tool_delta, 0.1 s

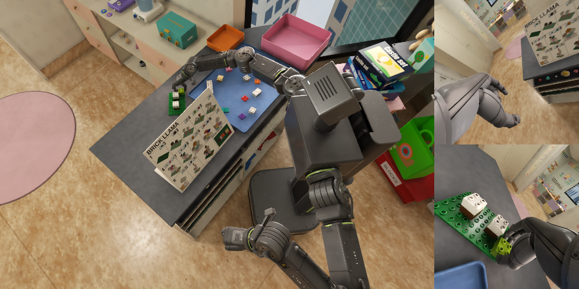R -273 1128 918, 1 100 1, -100 1 -8, 26, tips 12 18 104, 19 57 105, 5 57 105, -8 36 47, -18 35 43. L 8 828 89, 0 100 0, 99 0 -17, 30, tips 13 -10 104, 12 -69 105, 5 -37 63, -8 -34 55, -17 -32 50. Base. Camera 1157, -5 89 45, 100 6 0

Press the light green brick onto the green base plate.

R501499498500500501485t502521494i500489497m500490497r500499500l500500500 L500499500500500500501t499500501i500500500m500500500r500500499l500500500 B500500500
